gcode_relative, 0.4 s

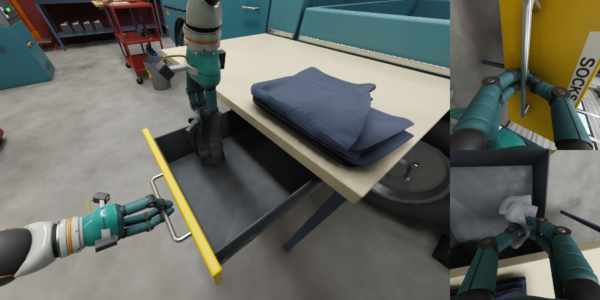R 533 -32 822, 17 7 -98, 91 37 19, 0, tips 0 -8 145, 12 8 147, -12 7 147. L 380 86 674, 34 -85 -40, 15 -37 92, 0, tips 0 4 144, 12 -2 145, -12 -2 145. Base. Head -11 46. Camera 188 -17 1039, 68 -14 -72, -20 -98 0

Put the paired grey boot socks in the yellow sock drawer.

T1 G91 G1 X-30.5 Y-11.5 Z-31.1 A0.8 B-2.3 C0.0 S0.0
